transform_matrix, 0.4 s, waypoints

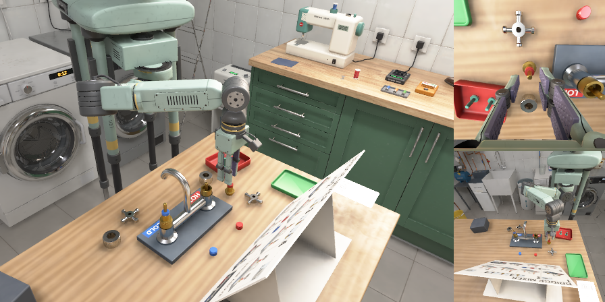R 687 -2 72, 1 -1 -100, 31 -95 1, 32. Base. Camera 1291 -498 681, -65 52 -56, 59 80 6
matrix: 0.952 0.306 0.007 0.687 0.306 -0.952 -0.008 -0.002 0.005 0.010 -1.000 0.072; gripper: 0.032
base: 0.000 0.000 0.000

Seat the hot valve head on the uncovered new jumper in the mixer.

matrix: 0.952 0.307 0.008 0.687 0.307 -0.952 -0.007 -0.002 0.005 0.009 -1.000 0.034
